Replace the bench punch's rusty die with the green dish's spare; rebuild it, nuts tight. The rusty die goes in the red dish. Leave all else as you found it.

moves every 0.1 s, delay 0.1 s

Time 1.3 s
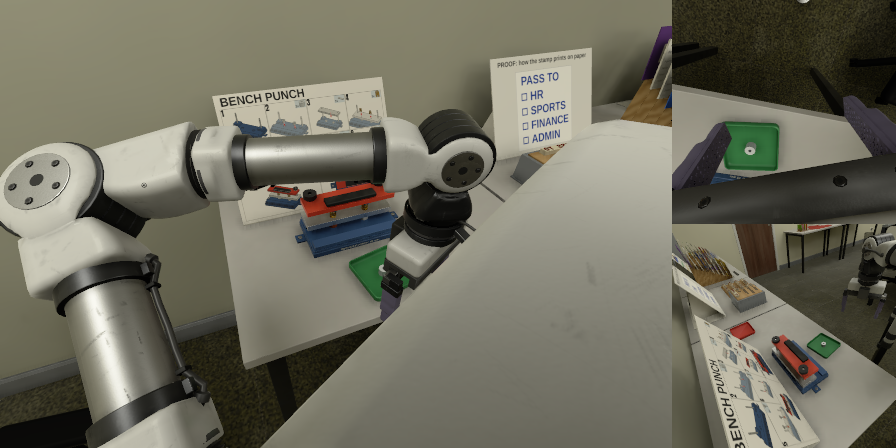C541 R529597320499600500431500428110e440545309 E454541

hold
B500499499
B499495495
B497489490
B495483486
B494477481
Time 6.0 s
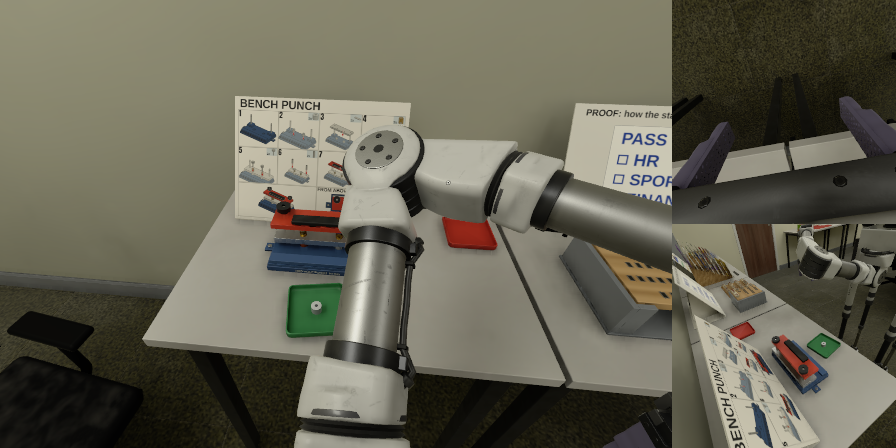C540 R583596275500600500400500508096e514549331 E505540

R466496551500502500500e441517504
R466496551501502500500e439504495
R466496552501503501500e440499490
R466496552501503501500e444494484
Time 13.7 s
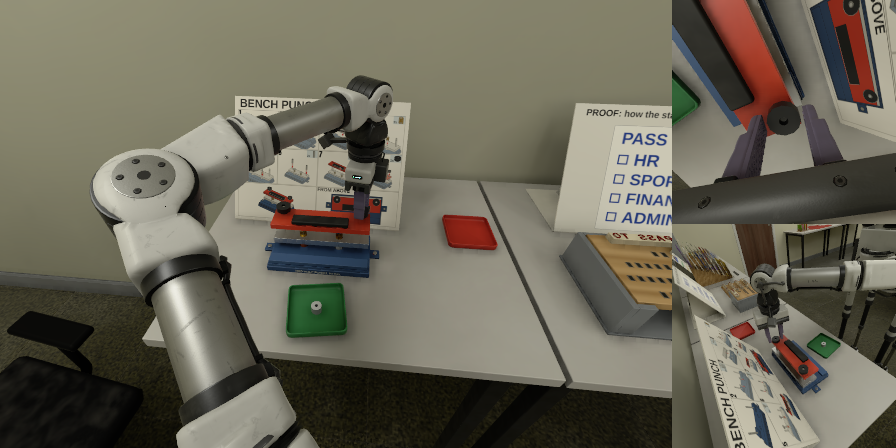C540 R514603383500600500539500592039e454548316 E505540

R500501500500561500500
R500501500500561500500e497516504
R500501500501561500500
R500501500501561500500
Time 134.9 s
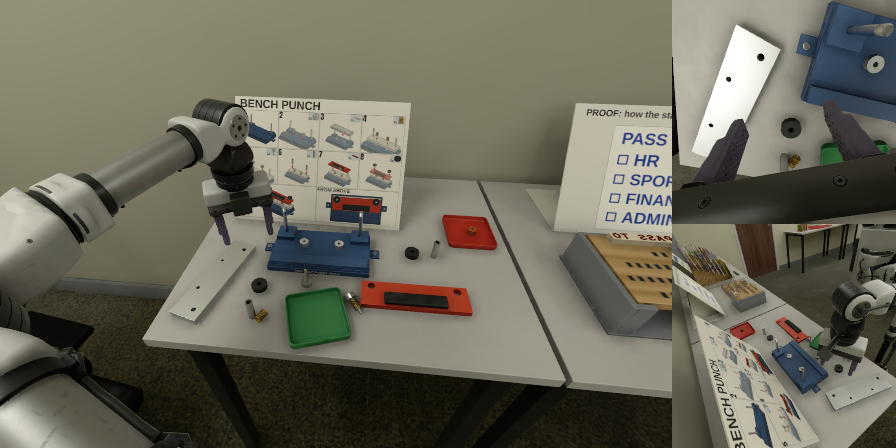C540 R455607365500600500596500528074e423555281 E505540

R467510485501537500500
R475508489500526500500
R484506493500516501500
R490503495500509501500
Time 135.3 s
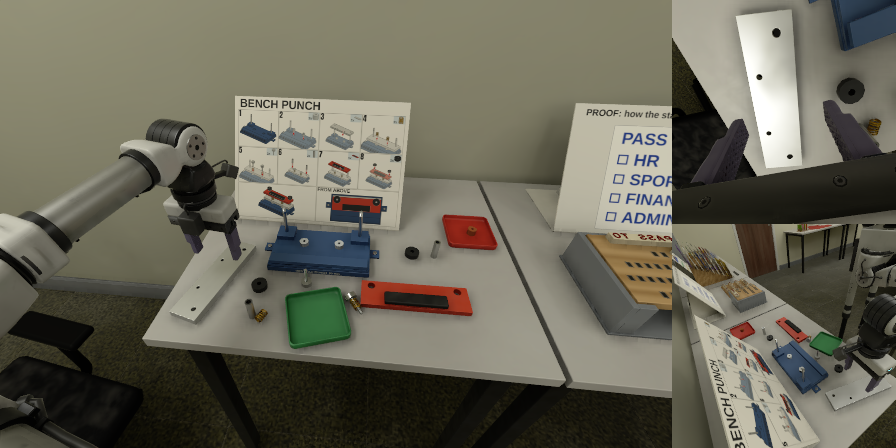C540 R441611358500600500597500475074e419560271 E505540

hold
hold
hold
R500513500500501500500
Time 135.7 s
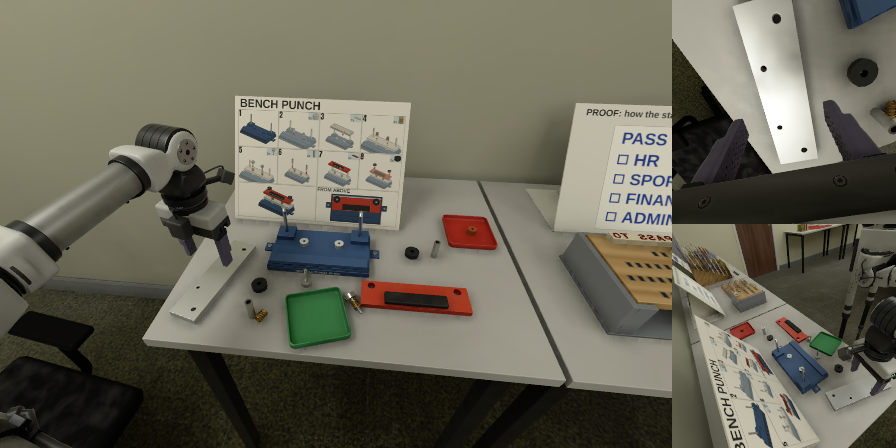C540 R438612357500600500594500467074e418560269 E505540

R500526501
R500534501
R501533500
R501525500
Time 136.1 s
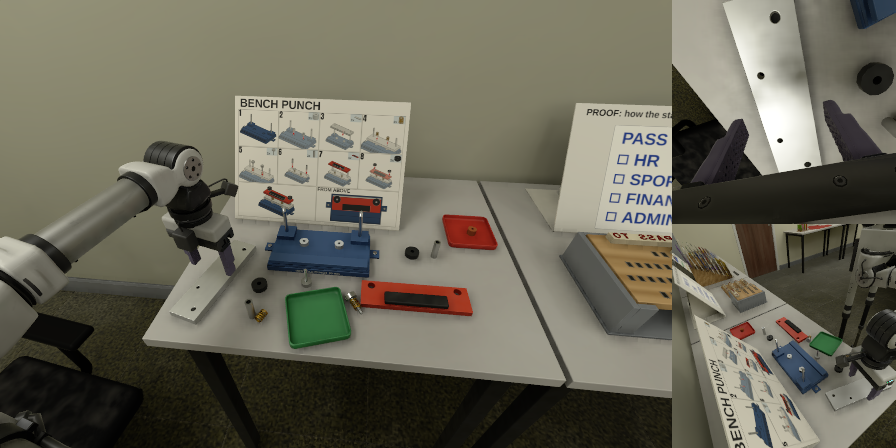C540 R438621357500600500594500466074e417565270 E505540

R500514500
R500505500
hold
hold
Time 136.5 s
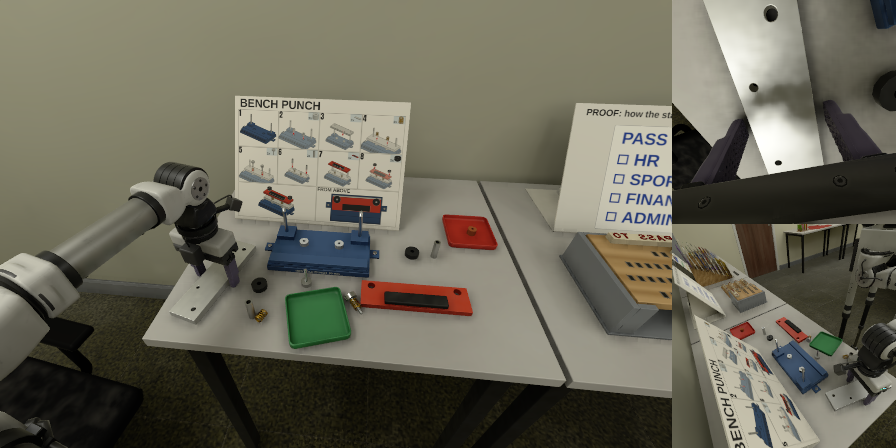C540 R438628357500600500594500466074e417568270 E505540

R500500500500501500471
hold
hold
hold
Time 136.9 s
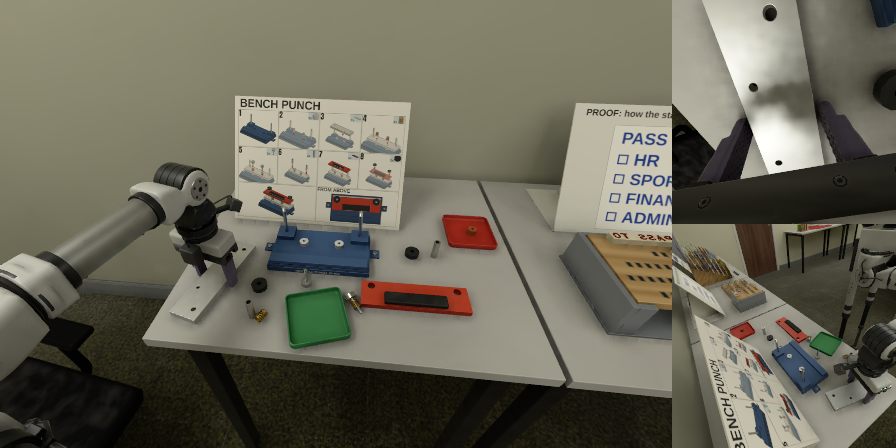C540 R438628357500600500594500465059e417568270 E505540

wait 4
R500499500
R500498500
R500496500
R500493500
R500492500
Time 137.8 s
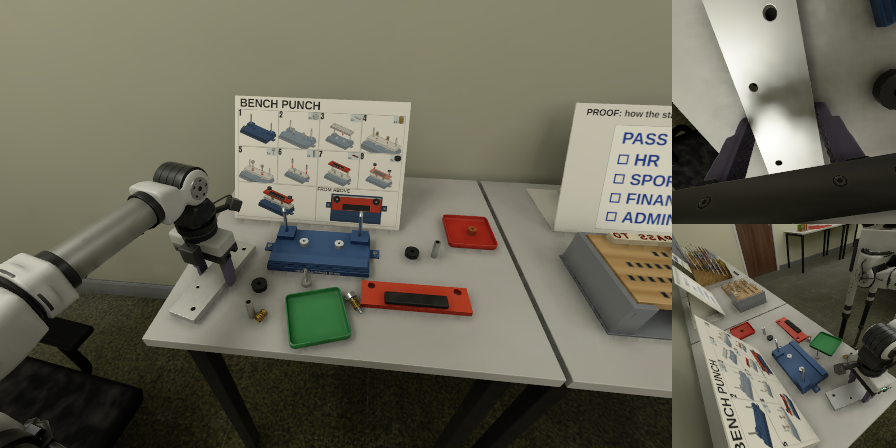C540 R438628357500600500594500465058e417568269 E505540

R500492500
R500493500
R500494500
hold
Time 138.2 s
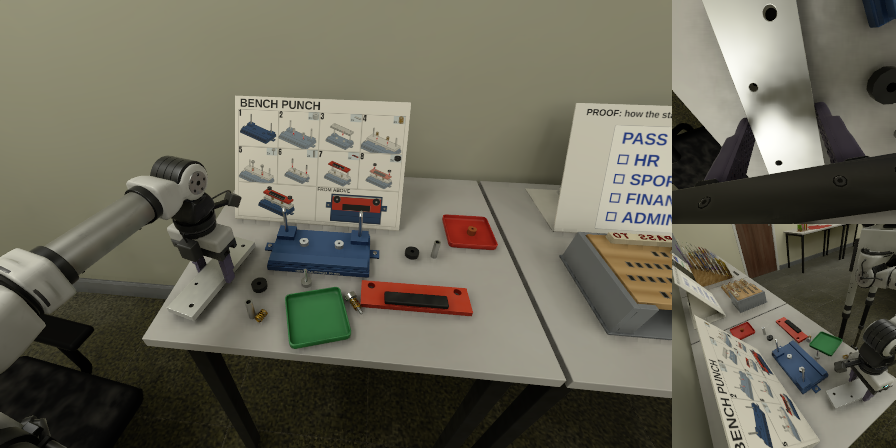C540 R438625357500600500594500465058e417566269 E505540

hold
hold
R500493500500499500500
R502487501500498500500
R508480504500492500500
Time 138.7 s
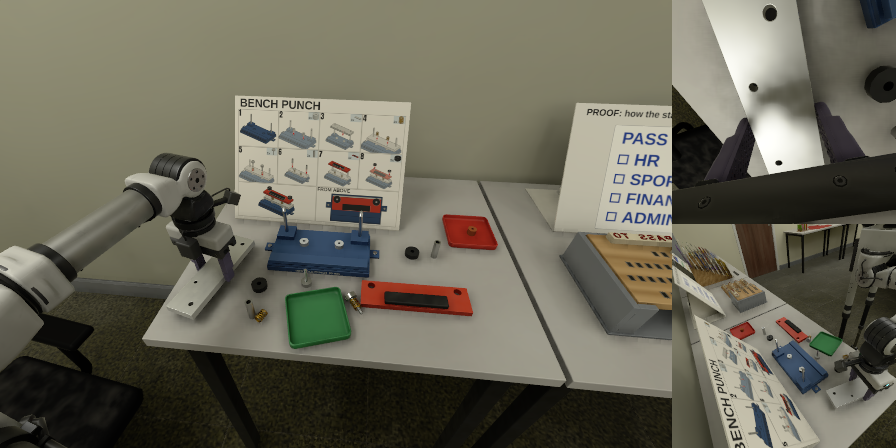C540 R438623357500600500594500466058e417566269 E505540

R515477507499485500500
R522476510500479500500
R527478511500475500500
R528480512500474499500
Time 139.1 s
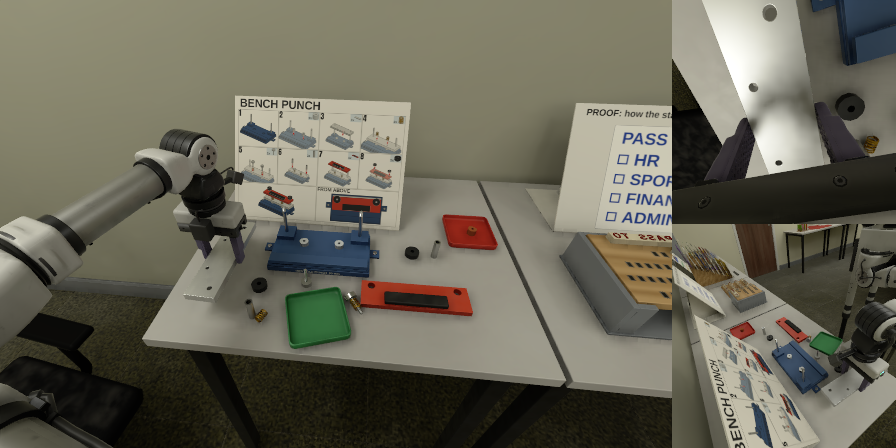C540 R445615360500600500600500490058e419560274 E505540

R528482512500474499500
R526483512500473500500
R526484512500472500500
R526485512500473500500
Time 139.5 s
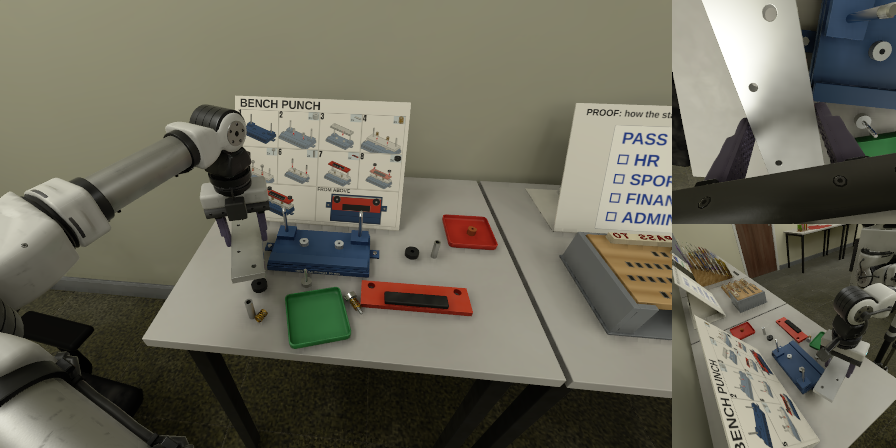C540 R457608366500600500595500530058e424554281 E505540

R526486512500473500500
R526486511500473499500
R526487511500473499500e511497517
R526488512500473500500e511503520
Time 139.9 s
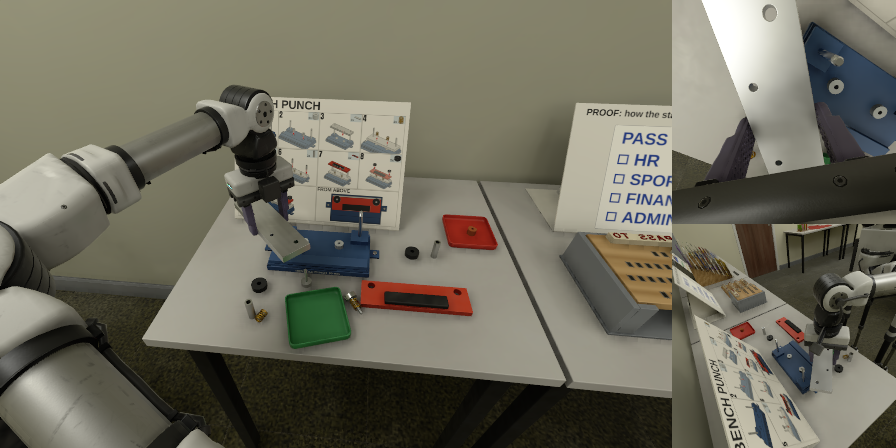C540 R468602371501600500576500565058e430548288 E505540

R527489513500472500500e513500520
R529489513500472500500
R531489513500473500500
R532492514500475500500e518501522
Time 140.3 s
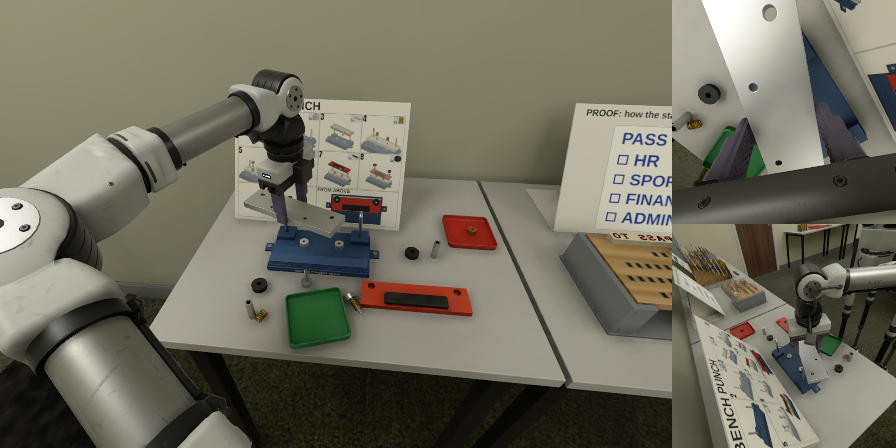C540 R480598376500600500543500590058e435548297 E505540

R531497514500476500500e517507523
R524505511500481500500e513507518
R515509507500487500500e508503510
R507510503501493500500
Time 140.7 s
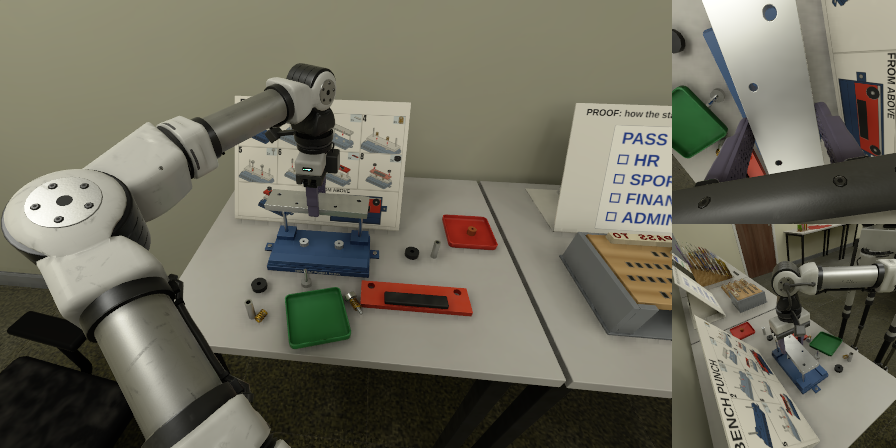C540 R491599382500600500514500599058e443548306 E505540

R502508501
hold
R500500499
hold
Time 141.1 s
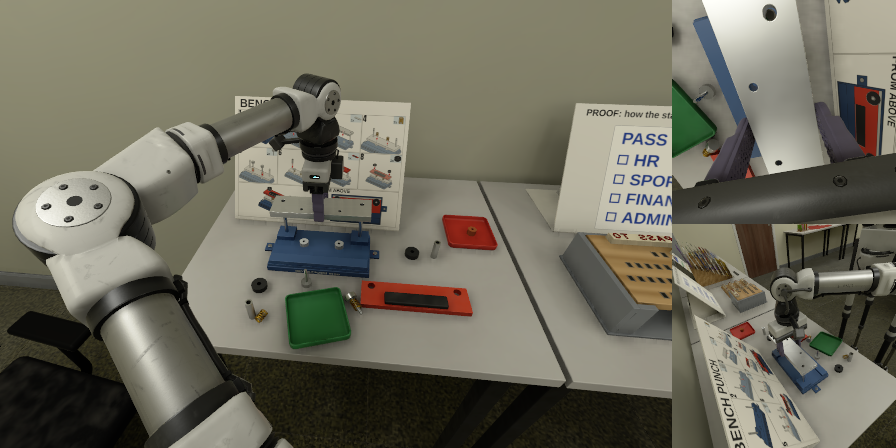C540 R492602382500600501509499600058e443549307 E505540

hold
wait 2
R499500500499499500500
R499502500
R500502501500500500500
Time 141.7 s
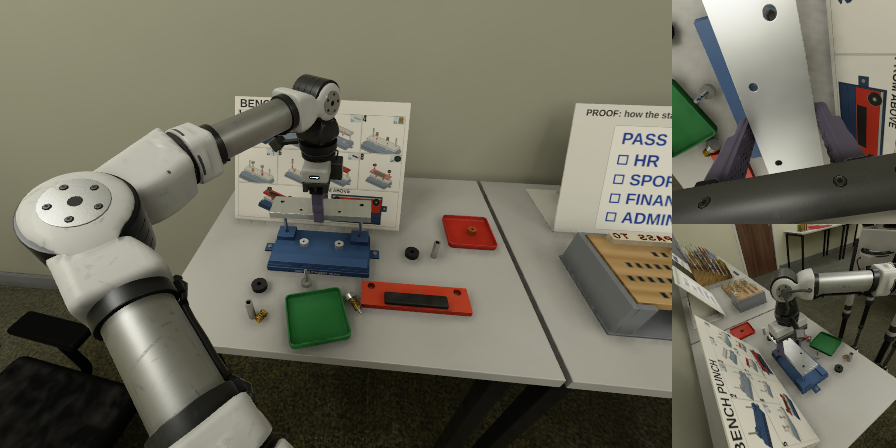C540 R492603382500600500509500600058e443550307 E505540

hold
R501498499
R501499498
R500499499
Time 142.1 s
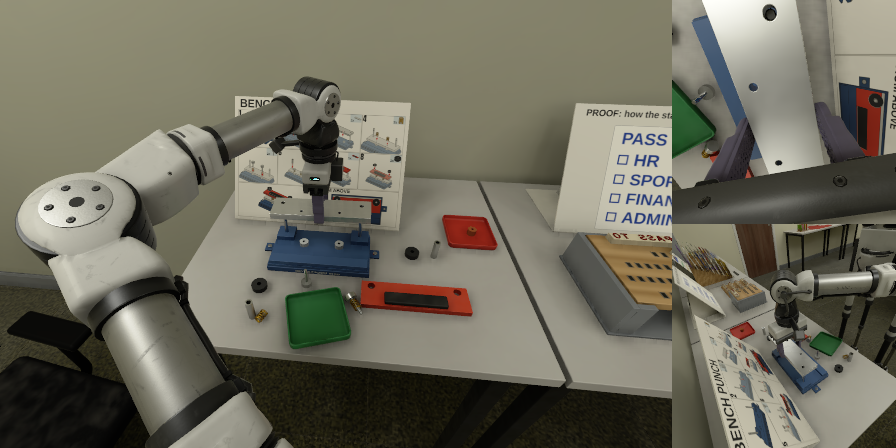C540 R492603382500600500509500600058e443550307 E505540

R498499500
R499499500
R500500500
hold
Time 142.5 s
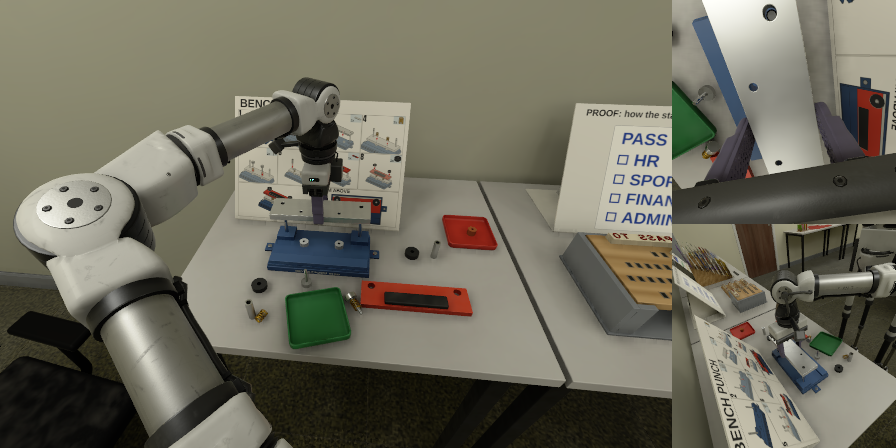C540 R492604382500600500509500600058e443550307 E505540

hold
hold
R500503500
R500509500
R500516500
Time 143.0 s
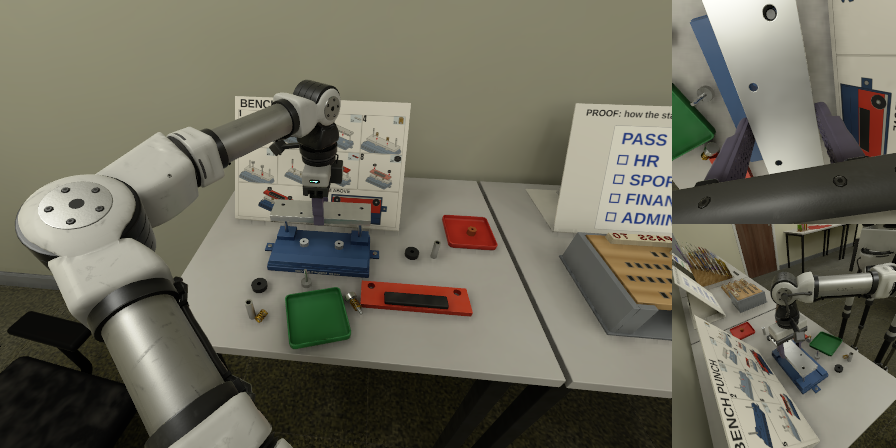C540 R492605382500600500509500600058e443550307 E505540

R500521500
R500525500
R500535500
R500540499
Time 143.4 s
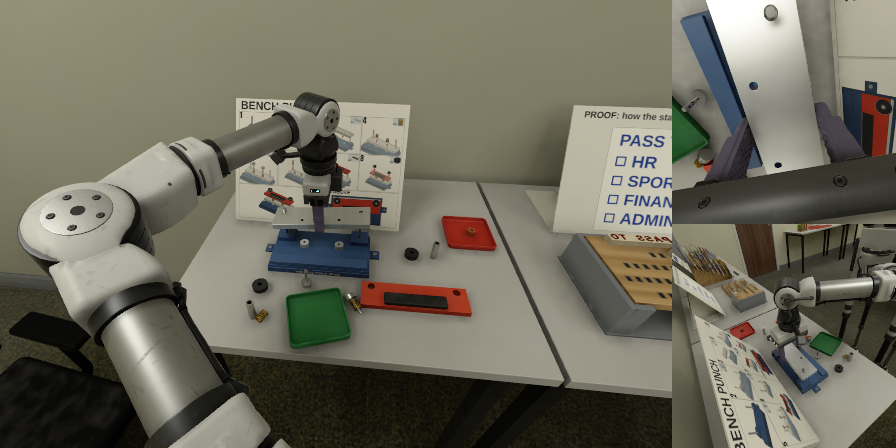C540 R492609384500600503509497600058e442553308 E505540

R499538499
R499529499
R499527499496500500516
R499524499
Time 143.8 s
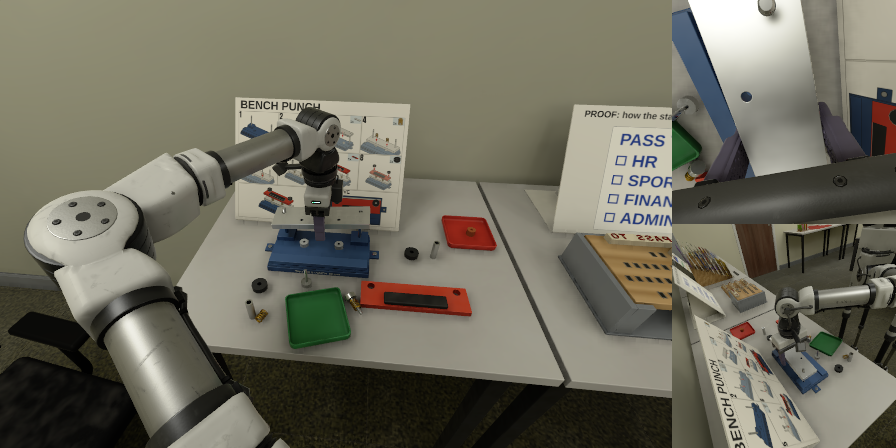C540 R492615383500600503509497600058e441555308 E505540

hold
hold
hold
hold
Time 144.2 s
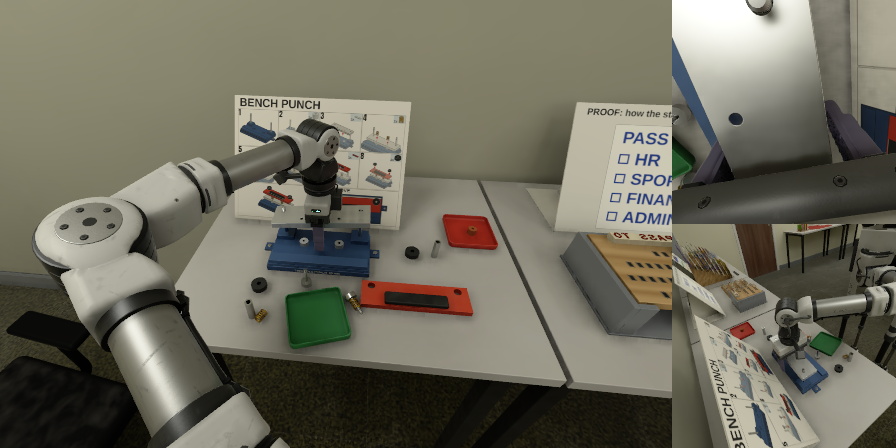C540 R492621382500600500509500600074e441558308 E505540

hold
hold
hold
hold
R500492500500500498500
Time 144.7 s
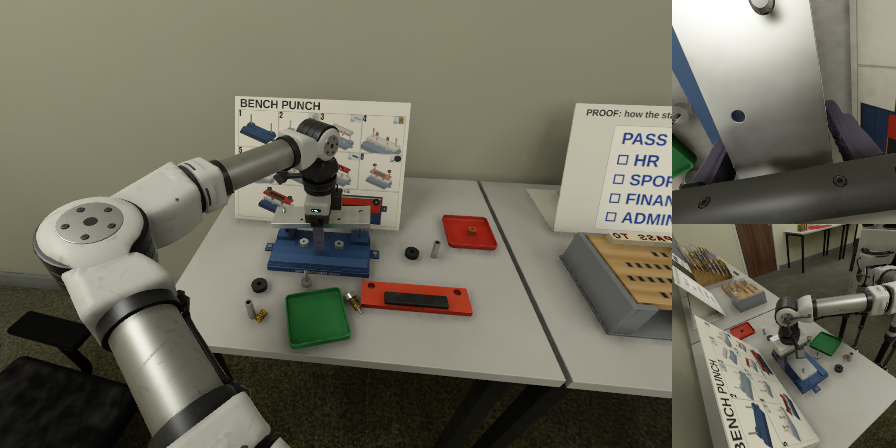C540 R492621382500600500509500600074e441558308 E505540

R500485500500501497500
R500479500500501496500
R501479500499500495500
R501482500499500495500
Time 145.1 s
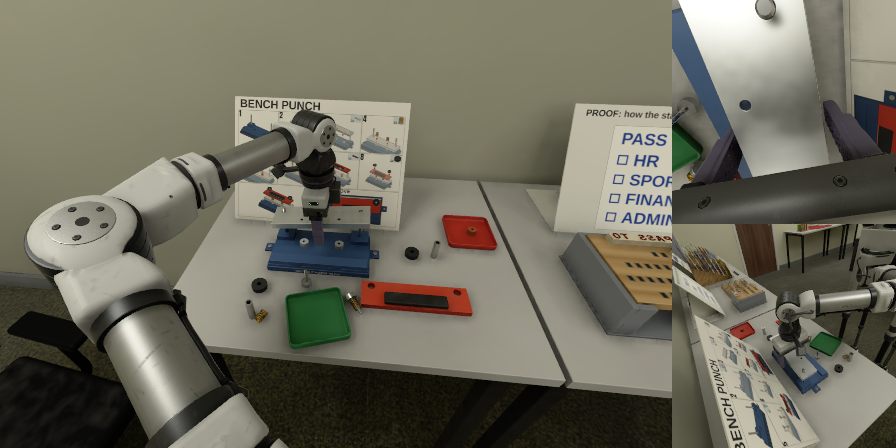C540 R492615382504600500509499600074e440556307 E505540

R501488500
R501494500500500499500
hold
hold
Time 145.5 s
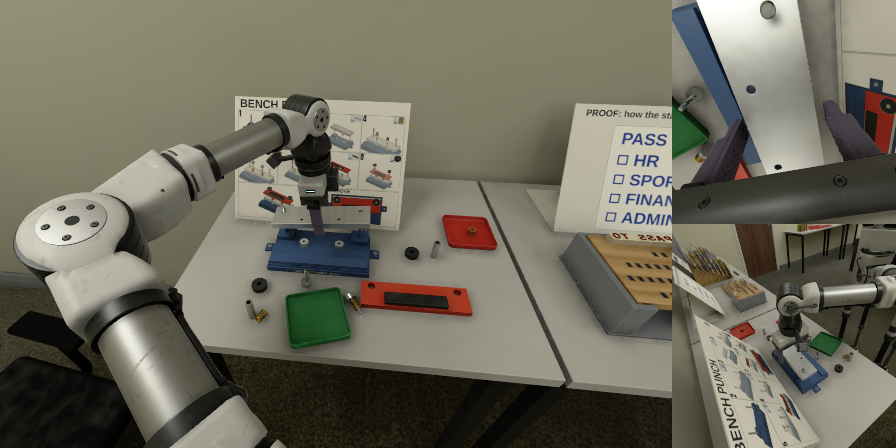C540 R493610382509600500509500600074e440555306 E505540

R499501500500500500466
hold
hold
hold
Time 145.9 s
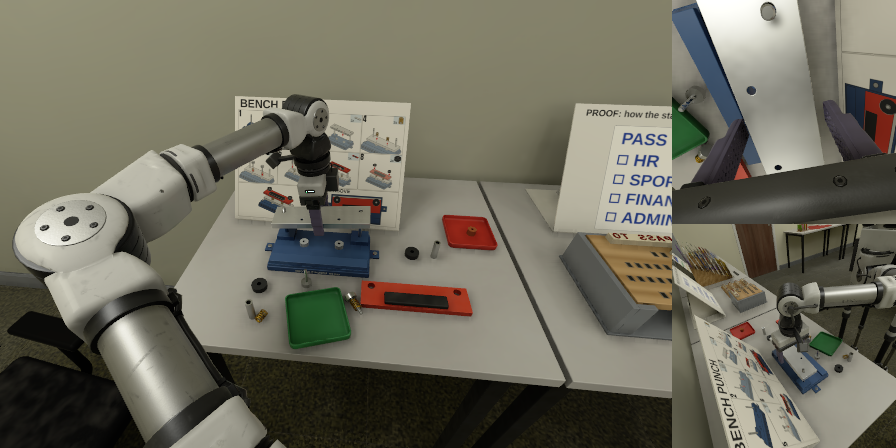C540 R492610382509600500509499600074e440555306 E505540

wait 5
R500499500500500501500
hold
R500498500500500502500
R500497500500499503500
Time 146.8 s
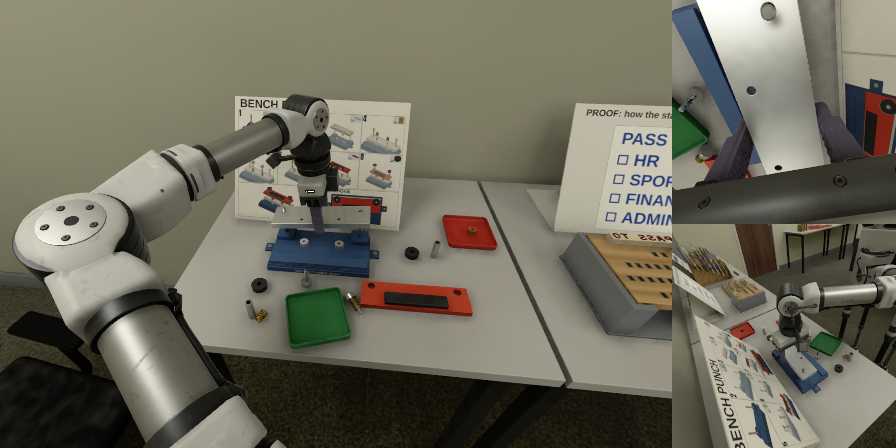C540 R492610382509600500509500600058e440555306 E505540

R500496500500499504500
R500495500500499504500
R500495500501499504500
R500494500501499503500
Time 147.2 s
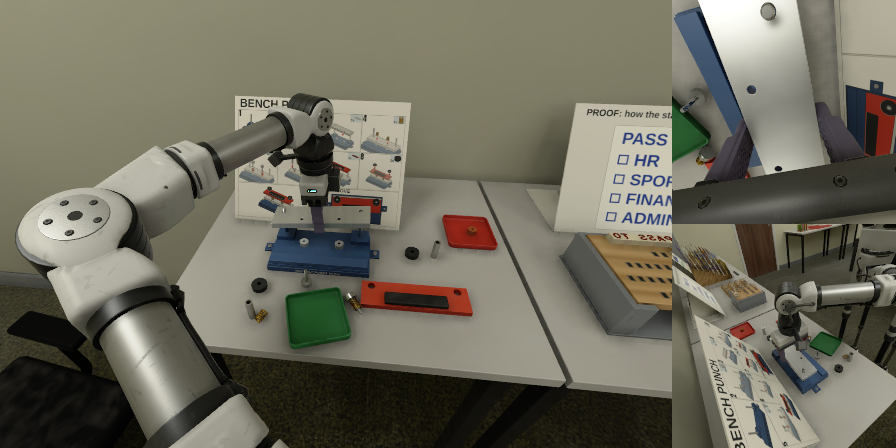C540 R492610382505600499510500600058e441554307 E505540

R500493500501499503500
R500493500500499503500
R500499499500500500500
hold
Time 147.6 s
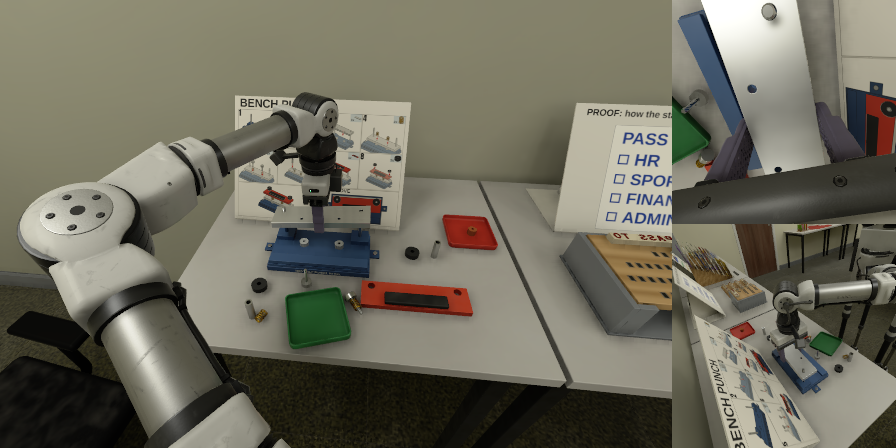C540 R492609382501600500509500600058e442552307 E505540

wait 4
R500500500500500500500
hold
hold
hold
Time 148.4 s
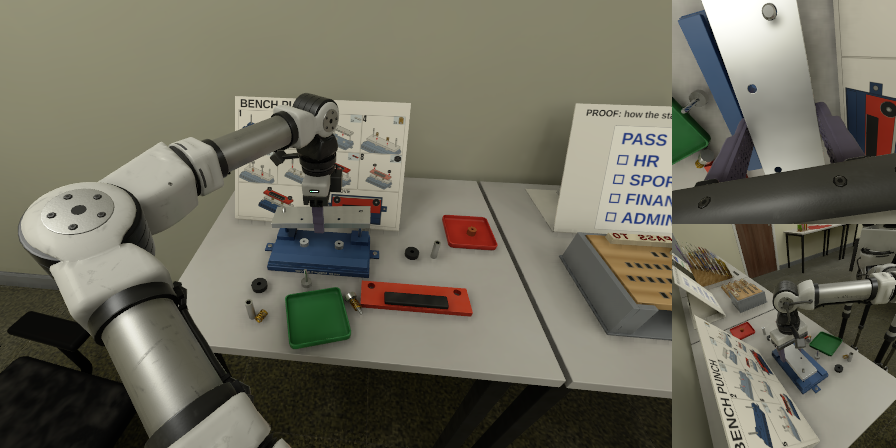C540 R492610382501600500509499600058e442553307 E505540

R500500500500500500514
hold
hold
hold
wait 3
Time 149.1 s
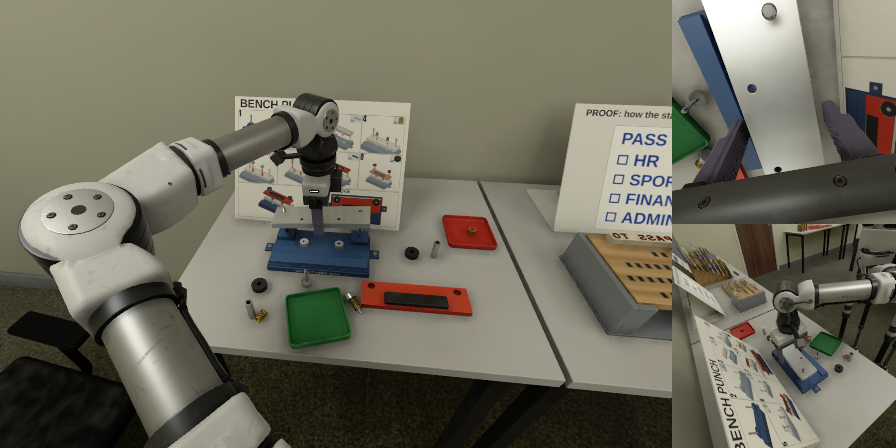C540 R492610382501600500509499600072e442553307 E505540

R495500500500500499500
R488500501500500497500
R479500502499500497500
R474501503499500497500
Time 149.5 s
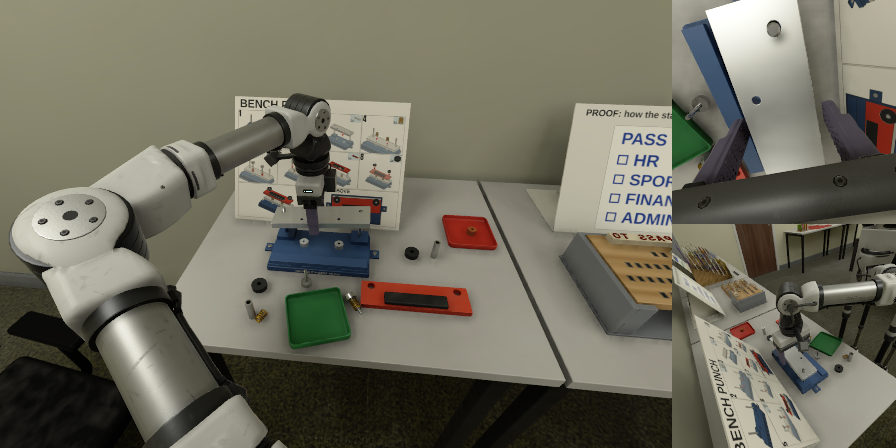C540 R489610383504600500509499600072e440553306 E505540

R472501503500500497500
R474501502500500497500
R479501502500500497500
R487501502
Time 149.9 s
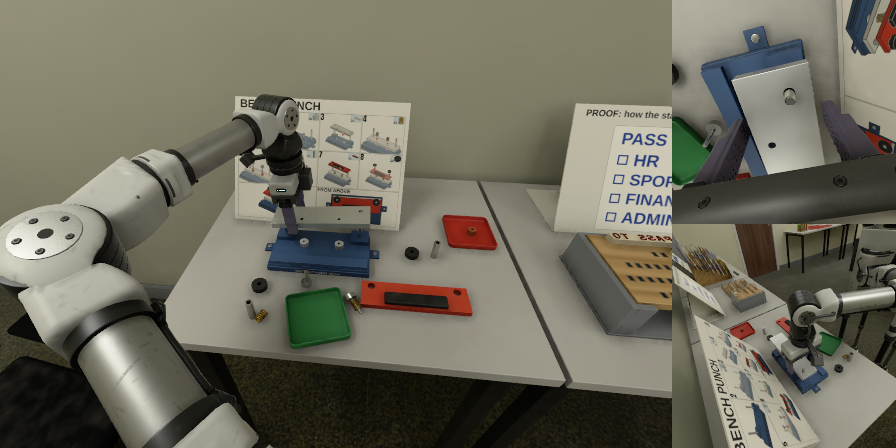C540 R478610384508600500509500600072e436556302 E505540

R492500501
R497500500500499500500
hold
R500500500500500500468
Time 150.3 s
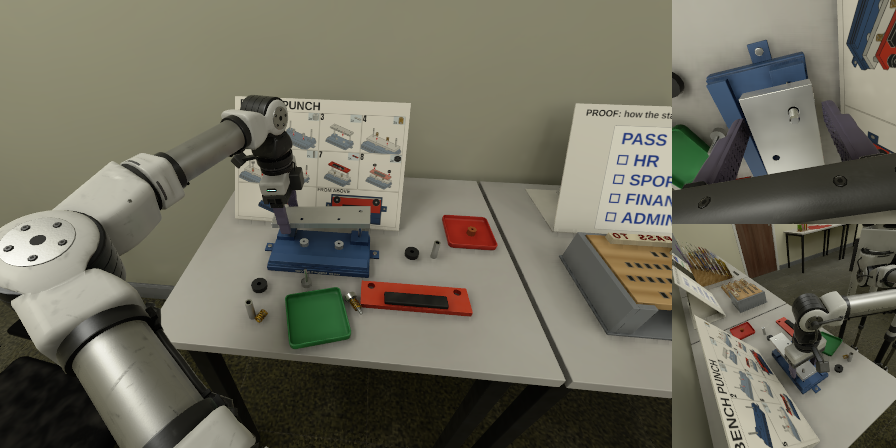C540 R475610384509600500509499600072e435557301 E505540

R500500500
hold
hold
hold
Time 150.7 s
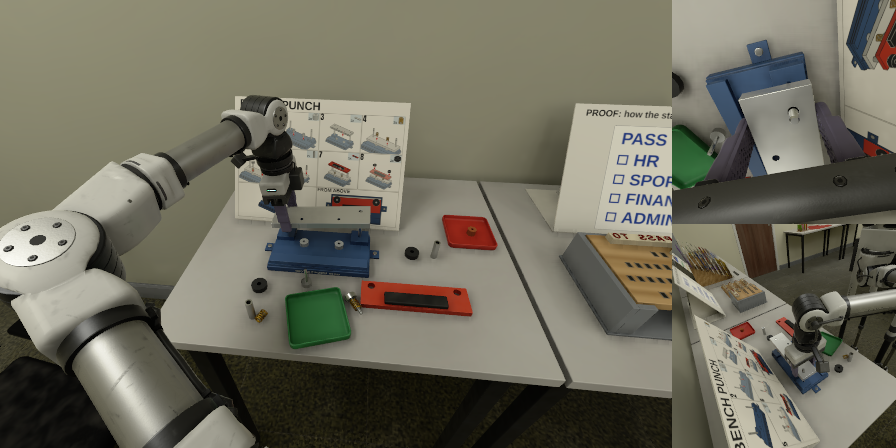C540 R475610384509600500509499600058e435557301 E505540

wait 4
R500499500500500501500
R500498500500500502500
R500496500500500503500
R500495500500500503500
R499494500500500503500
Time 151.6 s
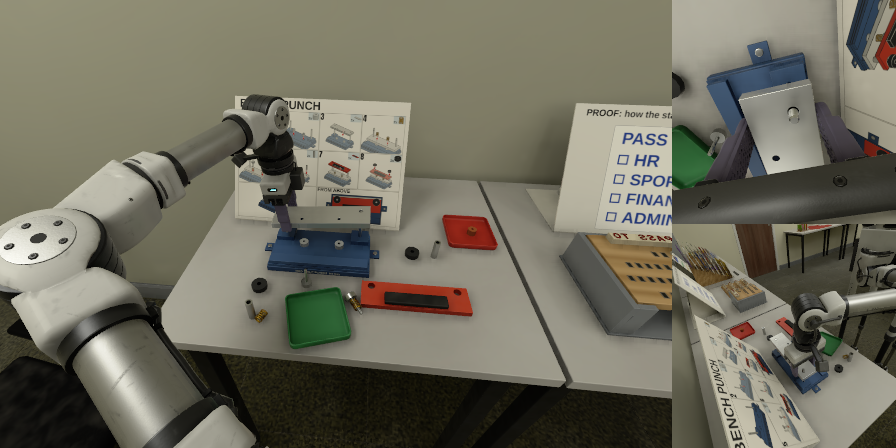C540 R475610384508600499509500600058e435556301 E505540

R499492500501500504500
R499491500501500504500
R500490500501500504500
R500489500
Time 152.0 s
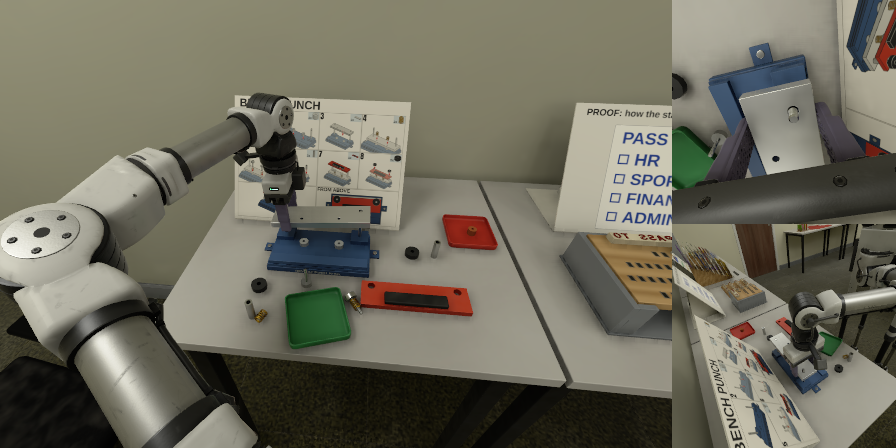C540 R475610383504600499509501600058e436555301 E505540

R500488500502500503500
hold
hold
hold
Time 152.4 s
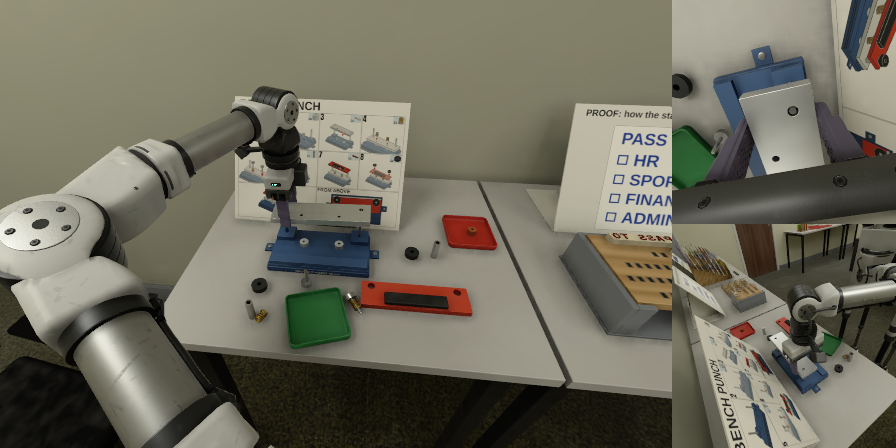C540 R474607384500600500509499600058e437552302 E505540

R500499500
hold
R500499500500500500500
R500499500500500501500
R500499500500500501500
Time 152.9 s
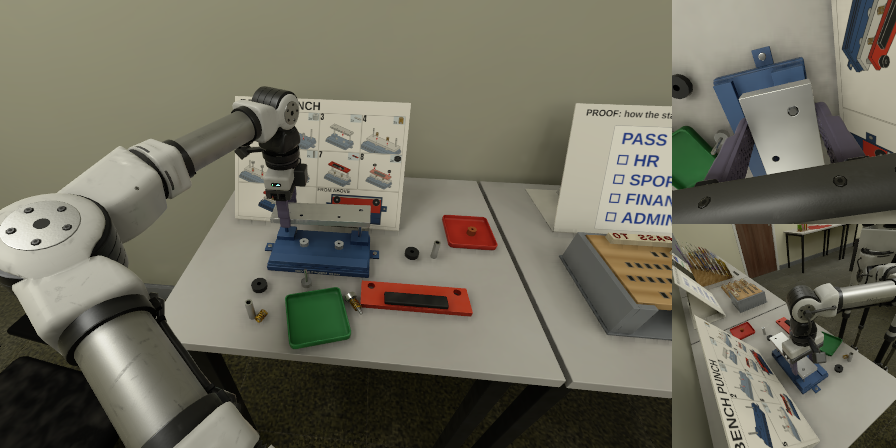C540 R474607384499600500509500600058e437552302 E505540

R500500500500500501500
R500501500
R500502500
R500503500
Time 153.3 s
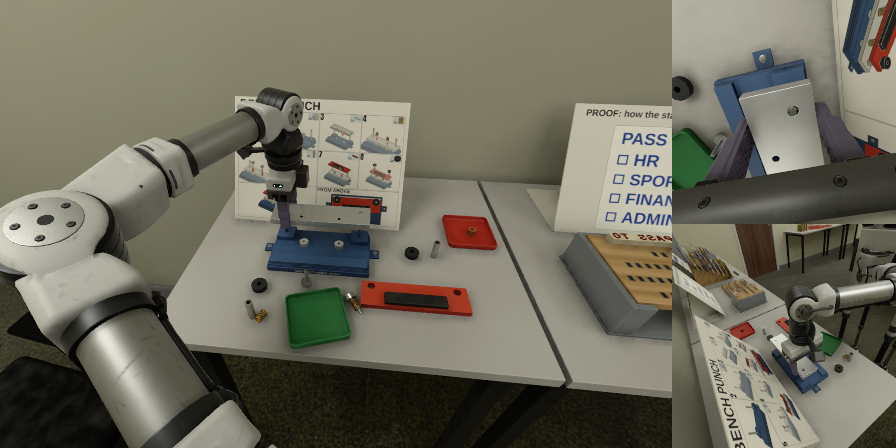C540 R474608384497600500509500600058e438552302 E505540

R500504500
R500504500
R500503500
hold
